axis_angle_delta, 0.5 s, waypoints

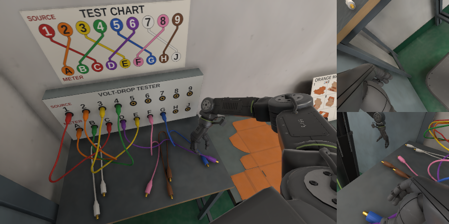R 387 -331 932, -47 -10 -87, 4 99 -14, 30, tips 12 18 104, 20 60 105, 6 60 105, -8 34 55, -18 33 50. L 124 222 793, -34 7 -94, -94 4 34, 81, tips 13 10 103, 18 -89 104, 3 -90 105, -11 -90 102, -24 -88 86. Base. Head -26 47. Camera 124 -36 1574, 61 -30 -73, -43 -90 0

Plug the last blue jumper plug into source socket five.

right position: -5.4 -0.6 -5.2; rotation: 0.03 -0.03 -1.00 2.1; thumb: 0.0 0.0 0.0; middle: 0.1 0.0 0.0; ring: 0.0 0.0 0.0; little: 0.0 0.0 0.0
left position: -0.1 0.0 0.0; thumb: 0.0 0.0 0.0
base: 0.0 0.0 0.0
